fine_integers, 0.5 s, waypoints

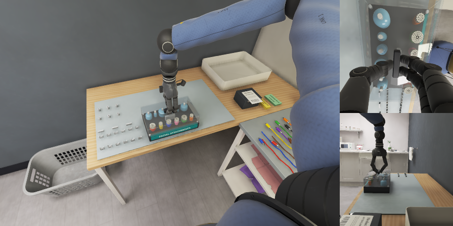R 705 -270 136, -3 0 -100, -100 5 3, 9, tips 0 -17 176, 15 15 178, -15 15 178. Camera 132 -37 757, 63 -26 -73, -38 -93 0
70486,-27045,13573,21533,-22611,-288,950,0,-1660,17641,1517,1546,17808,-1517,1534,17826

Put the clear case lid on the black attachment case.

70428,-27042,13476,21540,-22614,-271,1500,0,-2039,17657,1517,1905,17817,-1517,1893,17847
